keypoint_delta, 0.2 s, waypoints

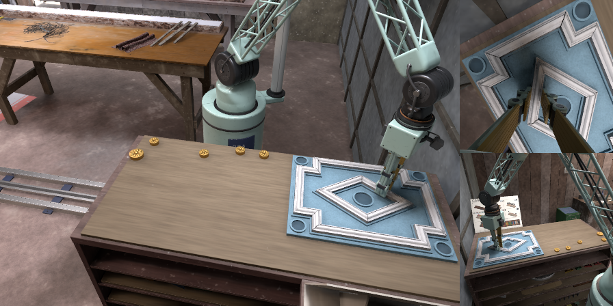R 481 733 732, 0 100 0, -71 0 -70, 24. Base. Camera 786, 1 64 77, 100 -1 0

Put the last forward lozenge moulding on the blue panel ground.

R500500500524500524476500476 B500500500
